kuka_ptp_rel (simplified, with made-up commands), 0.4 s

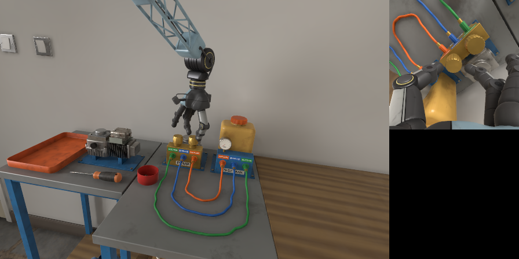R joints 34 61 22 67 -24 57 -71, 844 -327 157, 0 0 -100, 47 88 0, 45, tips 0 -35 175, 30 109 169, 0 33 178, -30 109 169. Torso joints 628. Camera 166 -672 457, 84 42 -35, 48 -88 8

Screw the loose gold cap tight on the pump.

PTP_REL {A1 3.76, A2 1.41, A3 7.55, A4 0.26, A5 -7.58, A6 1.72, A7 -35.36}
GRIP(45.2)
SET_thumb({thumb_x 0.0, thumb_y 0.1, thumb_z 0.9})
SET_index({index_x 0.0, index_y 7.9, index_z -6.2})
SET_ring({ring_x 0.0, ring_y 7.9, ring_z -6.3})
